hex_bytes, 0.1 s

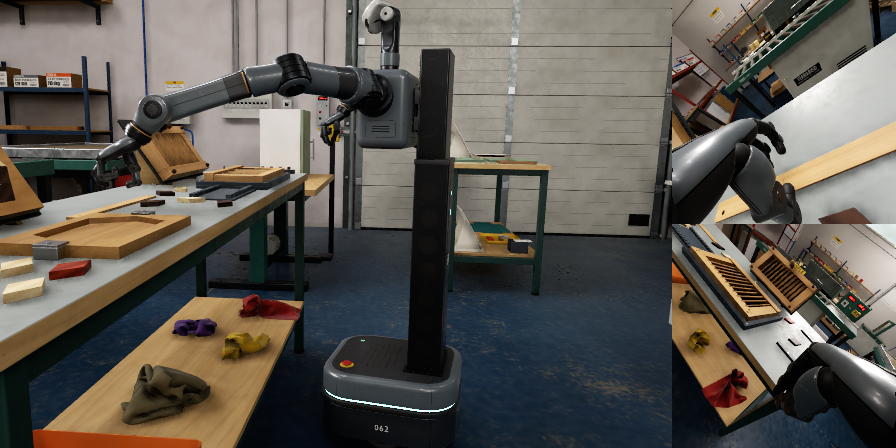R -25 56 2485, -1 100 0, -97 -1 -23, 0, tips 17 41 123, 24 52 125, 6 50 124, -13 41 61. L -543 154 1395, 0 100 0, 99 0 11, 25, tips 17 -17 107, 27 -75 109, 6 -44 75, -13 -40 66. Base. Camera 1051, 0 17 99, 100 -2 0

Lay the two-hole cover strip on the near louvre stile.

800800800800800800FFF800800800800800800800800800800800800803801821800800800BC5800800800800800800800800800800800800800800800
